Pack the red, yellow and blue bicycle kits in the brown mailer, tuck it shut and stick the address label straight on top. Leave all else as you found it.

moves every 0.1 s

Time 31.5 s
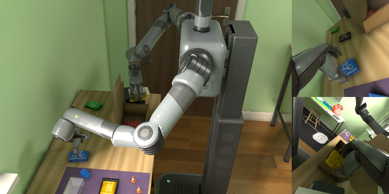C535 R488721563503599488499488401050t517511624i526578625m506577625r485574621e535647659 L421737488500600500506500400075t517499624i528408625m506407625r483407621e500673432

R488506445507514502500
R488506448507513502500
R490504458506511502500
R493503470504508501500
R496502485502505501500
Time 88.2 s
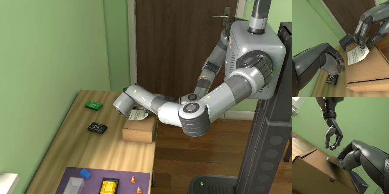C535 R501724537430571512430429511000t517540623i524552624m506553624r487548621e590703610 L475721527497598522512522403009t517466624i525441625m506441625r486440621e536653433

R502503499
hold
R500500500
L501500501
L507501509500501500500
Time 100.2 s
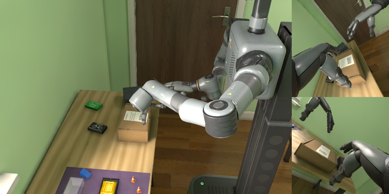C535 R527716549448585510416447515096t516487622i529607623m506607624r482607621e608699622 L494706512498597523507523403096t517513622i529394623m506393624r482393621e551639415

hold
hold
hold
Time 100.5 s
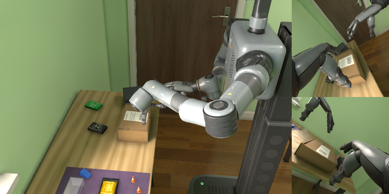C535 R527716549448585510416447515096t516487622i529607623m506607624r482607621e608699622 L494706512498597523507523403096t517513622i529394623m506393624r482393621e551639415

hold
hold
hold
hold
hold
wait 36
done
